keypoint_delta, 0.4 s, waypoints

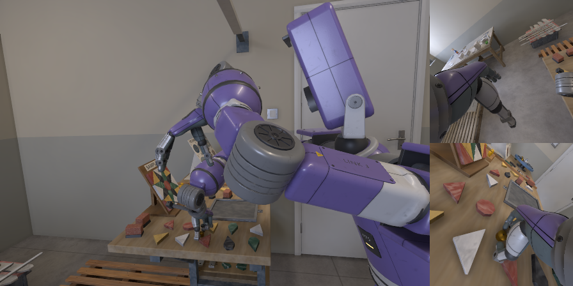R -73 480 884, 0 100 0, 31 0 95, 21, tips 17 22 106, 17 73 107, 7 43 74, -10 40 66. L -76 137 607, 0 100 0, 99 0 13, 96, tips 15 12 123, 21 -106 124, 4 -106 125, -13 -107 122. Base. Camera 480, -1 15 99, 100 5 0

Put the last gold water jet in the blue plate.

R500500500502501507497501493t500505500i500495500m500500500r500500500 L500500500 B500500500
